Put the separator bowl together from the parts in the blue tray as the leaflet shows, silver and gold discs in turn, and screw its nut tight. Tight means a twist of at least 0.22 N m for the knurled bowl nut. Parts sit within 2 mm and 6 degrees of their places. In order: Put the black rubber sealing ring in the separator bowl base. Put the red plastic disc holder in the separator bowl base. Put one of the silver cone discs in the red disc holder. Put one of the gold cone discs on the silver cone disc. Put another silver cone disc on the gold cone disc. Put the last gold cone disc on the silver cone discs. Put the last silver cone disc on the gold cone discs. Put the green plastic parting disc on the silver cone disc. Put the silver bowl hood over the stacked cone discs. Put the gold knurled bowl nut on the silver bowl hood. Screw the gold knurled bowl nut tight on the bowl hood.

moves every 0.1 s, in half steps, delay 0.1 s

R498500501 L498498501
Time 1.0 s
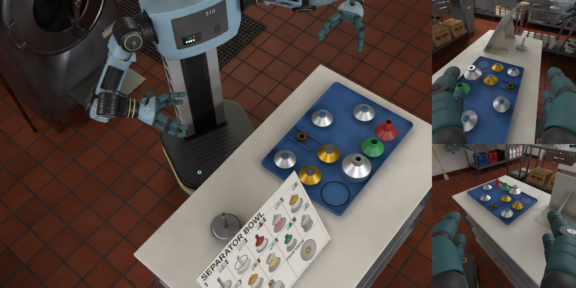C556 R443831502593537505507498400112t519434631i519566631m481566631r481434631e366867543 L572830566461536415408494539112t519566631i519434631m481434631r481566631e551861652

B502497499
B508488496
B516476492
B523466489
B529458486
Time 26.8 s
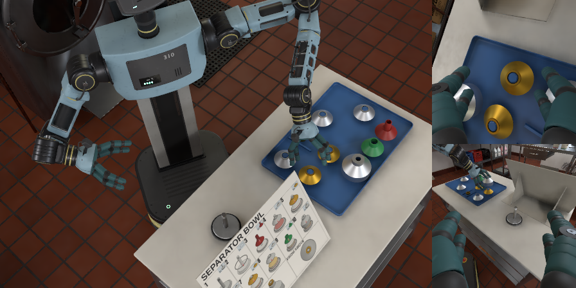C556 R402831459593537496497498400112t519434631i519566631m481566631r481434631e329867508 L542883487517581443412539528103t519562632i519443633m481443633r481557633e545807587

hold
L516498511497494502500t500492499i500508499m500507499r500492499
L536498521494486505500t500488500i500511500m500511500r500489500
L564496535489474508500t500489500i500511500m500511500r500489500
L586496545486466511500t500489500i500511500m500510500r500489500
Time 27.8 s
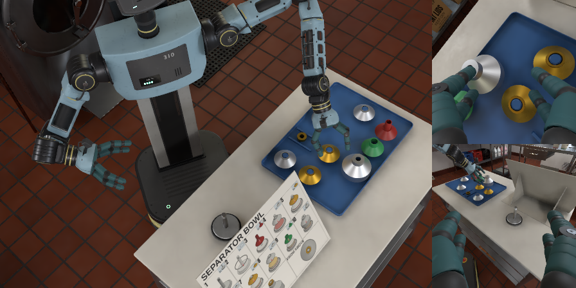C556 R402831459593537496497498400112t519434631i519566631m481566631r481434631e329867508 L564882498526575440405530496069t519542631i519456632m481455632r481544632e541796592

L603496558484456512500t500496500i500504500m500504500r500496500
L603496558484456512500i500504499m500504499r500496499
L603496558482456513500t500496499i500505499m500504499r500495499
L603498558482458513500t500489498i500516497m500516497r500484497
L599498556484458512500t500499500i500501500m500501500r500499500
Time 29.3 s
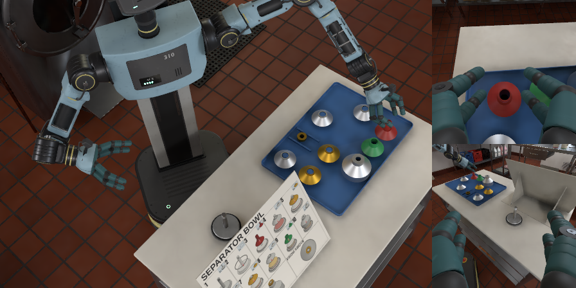C556 R402831459593537496497498400112t519434631i519566631m481566631r481434631e329867508 L615884525551569448428500431051t519534631i519467631m481466631r481533631e542796590

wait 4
L497498500
hold
hold
hold
L494510499t500494500i500506500m500506500r500495500
L493522498t500488500i500512500m500512500r500488500
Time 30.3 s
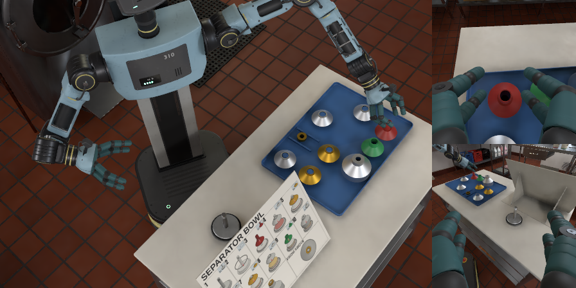C556 R402831459593537496497498400112t519434631i519566631m481566631r481434631e329867508 L615884525551568448428500431051t519534631i519467631m481466631r481533631e542796590

L495530496t500488500i500512500m500512500
L496532498t500488500i500512500m500512500r500489500
L496524498t500498500i500505500m500505500r500495500
Lt500493498i500512496m500513496r500488497
Lt500496500i500504500m500505500r500497500
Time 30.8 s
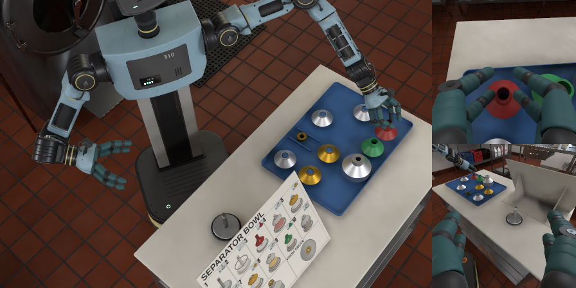C556 R402831459593537496497498400112t519434631i519566631m481566631r481434631e329867508 L615890524551568447428500431023t519519631i519480631m481480631r481520631e543804593

Li500503501r500500501
L498498501t500496499i500507498m500510497r500490497
Lt500486493i500523488m500526487r500473488
Lt500480489i500531480m500534479r500465480
Lt500488493i500520488m500529483r500470484
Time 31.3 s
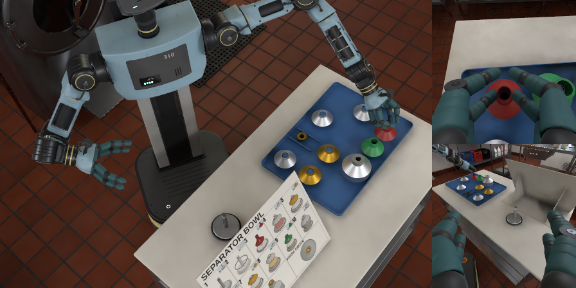C556 R402831459593537496497498400112t519434631i519566631m481566631r481434631e329867508 L615890524551568448428500431003t519511629i519492628m481484631r481517631e543805594

Lt500495497i500509495m500523488r500476488
Lt500502501i500499500m500514494r500485494
L497486502t500508503i500490504m500504498r500495498
L492464503500504500500t500510503i500487504m500501499r500498499
L473440498499510498500t500505502i500493503m500506498r500493498
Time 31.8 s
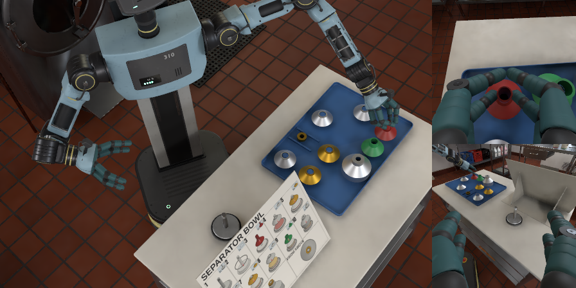C556 R402831459593537496497498400112t519434631i519566631m481566631r481434631e329867508 L615889524551568447428500431004t519513628i519493627m481484630r481518631e543804594

L446422491500516500500t500492497i500510495m500519492r500480492
L416422485500522500500t500481491i500526485m500532482r500467482
L391432484500528500500t500477487i500531478m500539474r500461474
L374448482498530501500t500486492i500521486m500536477r500463477
L366462481498530501500t500492496i500512492m500529483r500470483
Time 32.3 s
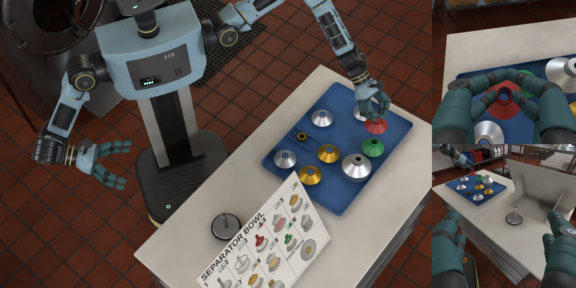C556 R402831459593537496497498400112t519434631i519566631m481566631r481434631e329867508 L601875522544568441419501441000t519508626i519498624m481485630r481516630e537789595

L363472477498530501500t500499499i500504498m500521490r500478490
L361476471500530500500t500505502i500495502m500512495r500488495
L362478463501530502500t500511504i500485506m500502500r500497499e474494535
L364478455501530502500m500501499r500498499e481494522
L366478448500530503500t500498499i500502499m500515494r500484494e490496510
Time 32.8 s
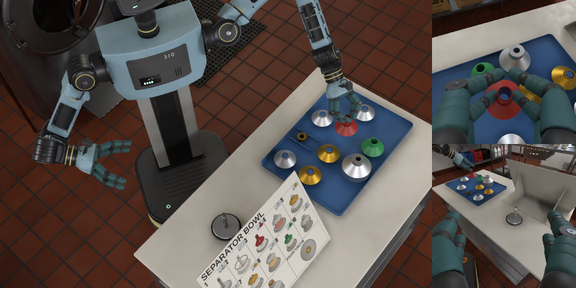C556 R402831459593537496497498400112t519434631i519566631m481566631r481434631e329867508 L574869516531568434409501458009t519515629i519490627m481484630r481518631e530786607

L371478441498530501500t500483492i500523487m500530484r500469484e500504503
L375478436498530501500t500475486i500534476m500539474r500460473
L378478431500530500500t500482490i500526482
L382478429500528500500t500490495i500514491m500532481r500467481
L384478429498528501500t500497499i500505497m500524488r500476488
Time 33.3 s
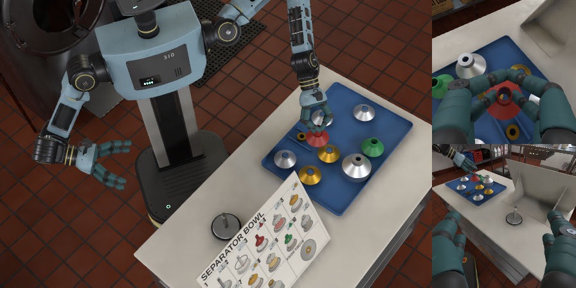C556 R402831459593537496497498400112t519434631i519566631m481566631r481434631e329867508 L548865503517568429403500477000t519508626i519498623m481485630r481516630e530788608

L399480438498524501500t500503502i500497502m500515494r500484494
L422484453498520501500t500509504i500488505m500505498r500494498
L449488468t500511504i500485506m500501500r500498499
Lt500504501i500493503m500508497r500492497
Lt500489495i500513493m500523489r500477489
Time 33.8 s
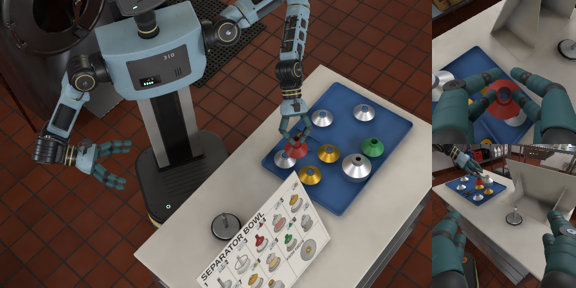C556 R402831459593537496497498400112t519434631i519566631m481566631r481434631e329867508 L531862492507568427400500491014t519518630i519487628m481484630r481518631e536795603

L496498501500502500500t500477488i500531480m500536477r500464477
Lt500478488i500531479m500538474r500461474
L498498501t500488493i500518487m500535477r500464477
Lt500494498i500509495m500528485r500472485
Lt500500501i500501499m500519491r500480491
Lt500507503i500492504m500510496r500489496
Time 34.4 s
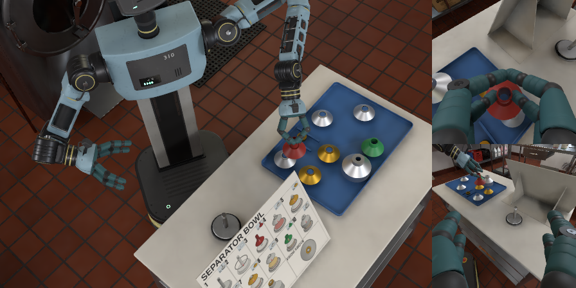C556 R402831459593537496497498400112t519434631i519566631m481566631r481434631e329867508 L530862492506568427400500492000t519509626i519498623m481485630r481516630e537796602

Lt500512504i500484506m500501500r500498500
Lt500509503i500487505m500503499r500497499 B500498501
Lt500494498i500507497m500519492r500481492 B501497502
Lt500479490i500527484m500533481r500466481 B501495504
Lt500476486i500533477m500539473r500461473 B501494505
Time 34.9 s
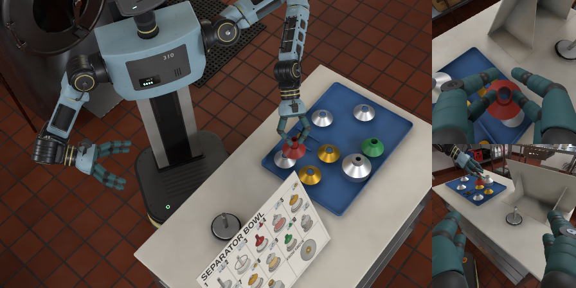C556 R402831458593537497497498400112t519434631i519566631m481566631r481434631e329867507 L530861492506568427400500492007t519514628i519490627m481485630r481517630e536796602

Lt500485491i500522484m500537475r500462475 B502493505
Lt500493496i500512493m500530482r500469482 B502492505
Lt500499500i500503499m500522489r500478489 B502491506
Lt500505503i500495503m500513495r500487495 B502490507
Lt500511504i500486506m500504499r500496499 B502490508
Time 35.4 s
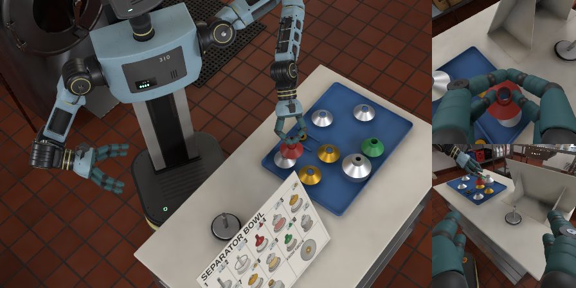C556 R400831456593537499499498400112t519434631i519566631m481566631r481434631e327867504 L527862492508568427401500490000t519509626i519498623m481485630r481516630e532796603

Lt500511504i500485506m500501500r500498500 B502490508
Lt500501500i500498501m500512495r500488495 B502490507
Lt500485493i500519489m500528485r500472485 B502490507
Lt500474486i500534476m500539473r500460473 B502491507
Lt500479489i500528480 B502492506
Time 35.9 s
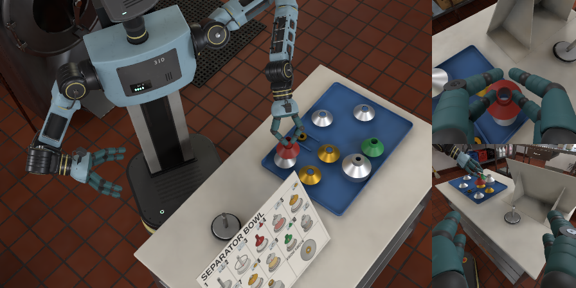C556 R399831452593537501502498400112t519434631i519566631m481566631r481434631e324867498 L525861492510568428401500487000t519509626i519496624m481485630r481516630e526796603

Lt500489495i500515490m500534479r500466479 B502493505
Lt500495498i500507497m500526486r500473486 B501494504
Lt500501501i500498501m500518492r500482492 B501495504
Lt500507503i500490505m500509497r500491497 B501496503
Lt500512505i500484507m500501500r500499500
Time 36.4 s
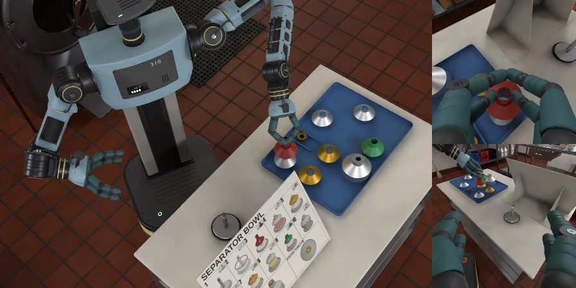C556 R398831450593537503504498400112t519434631i519566631m481566631r481434631e322867495 L523861492511568428401500485000t519510627i519497623m481485630r481516630e522796603

Lt500507502i500490504m500505498r500495498
Lt500491496i500511494m500522490r500478490 B500499501
Lt500477488i500530481m500536478r500464478 B500497502
Lt500477487i500532478m500539473r500461474 B501496503
Lt500487493i500520487m500537476r500463476 B501495504
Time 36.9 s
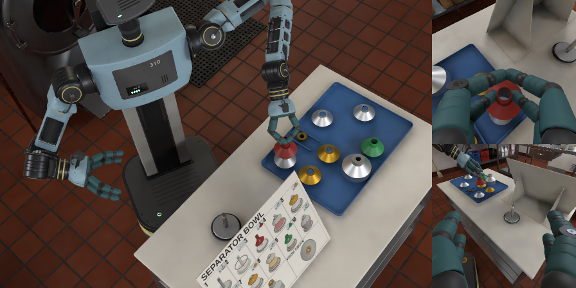C556 R398831450593537503505498400112t519434631i519566631m481566631r481434631e321867494 L523862493511568428401500484000t519508625i519498623m481485630r481516630e521796603

Lt500493497i500511494m500529483r500470483 B501493505
Lt500499500i500502499m500521490r500478490 B502492506
Lt500505502i500494503m500512495r500487495 B502491506
Lt500511504i500485506m500502499r500497499 B502490506
Lt500511504i500485506m500501500r500498500 B502490507
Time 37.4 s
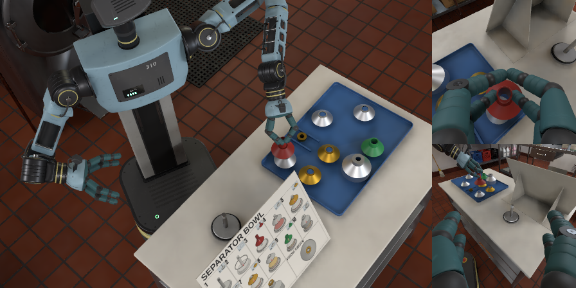C556 R396831447593537505507498400112t519434631i519566631m481566631r481434631e320867490 L521862493513568428402500482000t519511627i519495624m481485630r481517630e517796603

Lt500499500i500500499m500514495r500486495 B502490508
Lt500484492i500522487m500529484r500471484 B502490507
Lt500474486i500534476m500539473r500460473 B502491507
Lt500481490i500527482r500461474 B502491507
Lt500490495i500514491m500533479r500466479 B502491506
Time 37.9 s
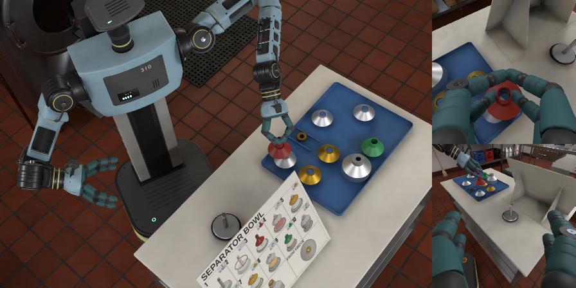C556 R395831444593537508509498400112t519434631i519566631m481566631r481434631e317867484 L518861493515568429402500480000t519508625i519499622m481485630r481516630e512796603

Lt500496499i500506498m500526487r500474487 B502492505
Lt500502501i500497502m500517492r500483492 B501494505
Lt500508503i500489505m500508497r500492497 B501495504
Lt500511504i500484506m500501499r500499499 B501496503
Lt500506502i500490504m500505498r500494498
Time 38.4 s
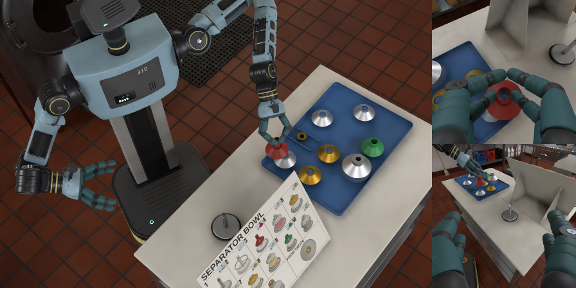C556 R394831442592537509511498401112t519434631i519566631m481566631r481434631e315867480 L516861493516568429402500478004t519513628i519493625m481484630r481517630e508796603

Lt500491496i500512494m500522490r500477490
Lt500477489i500530481m500536478r500464478 B500499500
Lt500477488i500532478m500539474r500461474 B500498502
Lt500486492i500520486m500537475r500462475 B501496503
Lt500492496i500511493m500530482r500469482 B501494504
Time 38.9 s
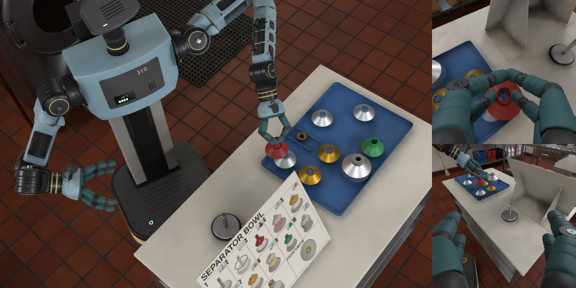C556 R394831441592537510512498401112t519434631i519566631m481566631r481434631e315867480 L516862493516568429403500477000t519508625i519499622m481485630r481516630e507796603

Lt500499500i500503499m500522489r500477489 B502493505
Lt500505502i500494503m500513495r500486495 B502492506
Lt500511504i500486506m500504499r500496499 B502491506
Lt500511504i500484506m500501500r500498500 B502491507
Lt500500501i500498501m500512495r500488495 B502491507
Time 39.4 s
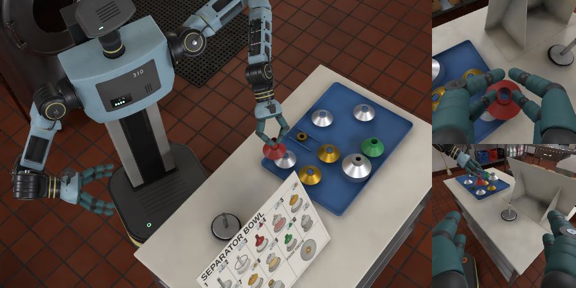C556 R393831439592537512514498401112t519434631i519566631m481566631r481434631e313867475 L514862492518568429403500476009t519516629i519491626m481484630r481517631e503796603

Lt500484493i500520489m500528485r500472485 B502490507
Lt500474486i500535476m500539473r500460473 B502490507
Lt500480488i500528480 B502490507
Lt500489494i500516490m500534479r500466479 B502491507
Lt500496498i500507496m500527486r500474486 B502492506
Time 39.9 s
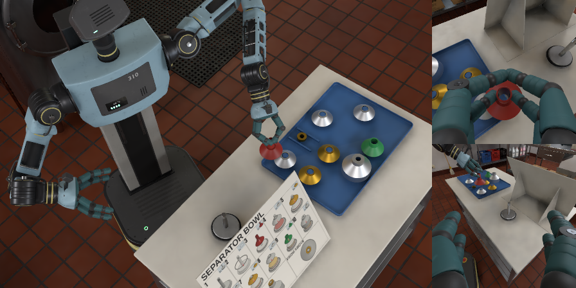C556 R392831435592537514516498401112t519434631i519566631m481566631r481434631e311867470 L511861492520568430404500473000t519508625i519498622m481485630r481516630e497796602

Lt500502501i500499501m500518492r500482492 B502492505
Lt500508503i500490504m500509497r500492497 B501493505
Lt500512505i500484507m500502500r500499500 B501495504
Lt500508503i500488505m500504499r500497499 B501497502
Lt500492497i500510496m500521491r500479491
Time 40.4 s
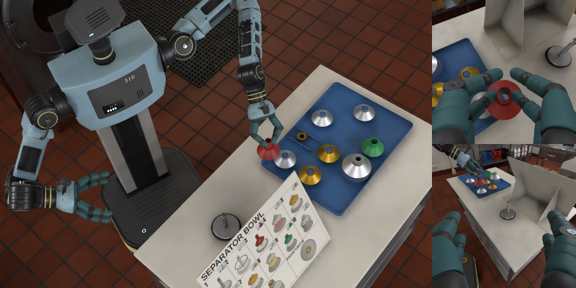C556 R391831433592537516518498402112t519434631i519566631m481566631r481434631e310867466 L509861492521568430404500471013t519518630i519488627m481484631r481518630e493796602

Lt500477489i500529482m500535479r500465479 B500499501
Lt500475486i500533477m500539473r500461473 B500498502
Lt500486492i500521485m500537474r500462475 B501496503
Lt500491495i500513492m500532480r500468481 B501494504
Lt500498499i500504498m500524488r500476489 B501492506
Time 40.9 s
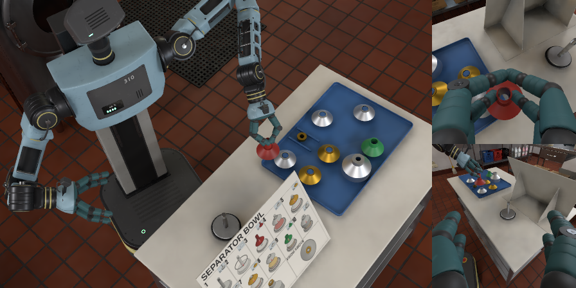C556 R391831432591537517519498402112t519434631i519566631m481566631r481434631e310867465 L509862492522568430404500470000t519508626i519498623m481485630r481516630e492796602

Lt500504502i500496502m500515493r500485494 B502491507
Lt500510504i500487505m500505498r500494498 B502491507
Lt500511504i500484506m500501499r500498499 B502491506
Lt500499500i500499500m500515494r500485494 B502492506
Lt500484492i500521488m500530483r500470484 B502493505
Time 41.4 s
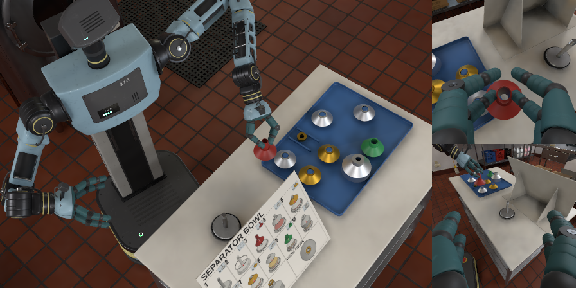C556 R390831429591537519521498402112t519434631i519566631m481566631r481434631e308867460 L507862492523568431405500468015t519518630i519487628m481483630r481517630e487796601

Lt500475486i500533477m500539473r500461474 B501495503
Lt500482489i500526482 B500497502
Lt500491496i500514492m500532481r500467481
Lt500497499i500505498m500525487r500475487
Lt500503502i500497502m500516493r500484493
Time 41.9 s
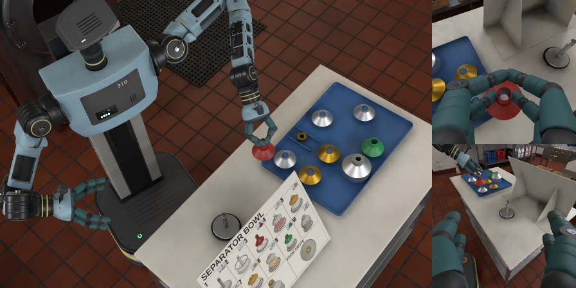C556 R390831428591537520522498403112t519434631i519566631m481566631r481434631e307867457 L505861492524568431406500467000t519508626i519498622m481485630r481516630e484796601

Lt500509504i500488505m500507498r500493498
Lt500511504i500484506m500501500r500498500
Lt500505502i500492504m500507498r500493498
Lt500489495i500514493m500524488r500476488
Lt500476488i500532480m500537476r500462476
